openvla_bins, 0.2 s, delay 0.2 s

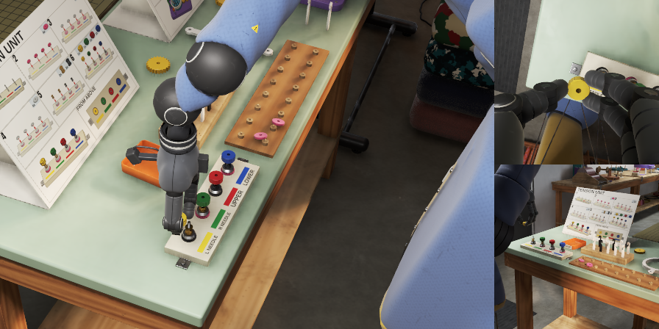R -121 92 1458, -6 72 69, 11 -69 72, 17, tips 0 -21 176, 15 19 178, -15 18 178. Base. Camera 2071, 6 -72 -69

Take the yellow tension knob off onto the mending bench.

123 143 127 125 182 180 4 128 128 128 128 128 128 128 128 128 128 128 128
